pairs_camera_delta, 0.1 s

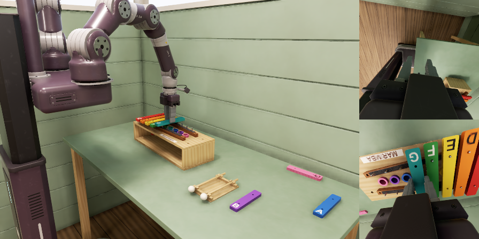R -46 -3 1290, 0 95 30, -60 -24 76, 29. L -625 -147 1424, 0 96 30, 80 -17 57, 37. Base. Camera 1298, 0 -95 -30

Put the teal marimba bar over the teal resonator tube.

R: position x=+0 y=+4 z=+1 rotation rx=+0.1 ry=+0.0 rz=-0.1 grip=-10 | L: position x=+0 y=+0 z=+0 | base forward=+0 left=+0 turn_left=+0.0
